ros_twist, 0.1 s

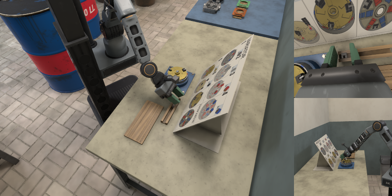R 109 -574 41, 38 -69 -61, -88 -48 0, 36. Base. Camera -248 -947 706, 28 54 -79, 85 -53 -5

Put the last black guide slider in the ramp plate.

twist: {linear: {x: 0.000, y: 0.000, z: 0.000}, angular: {x: 0.00, y: 0.00, z: 0.00}}
gripper: {position: 0.000}
cmd_vel: {linear: {x: 0.000, y: 0.000}, angular: {z: 0.00}}
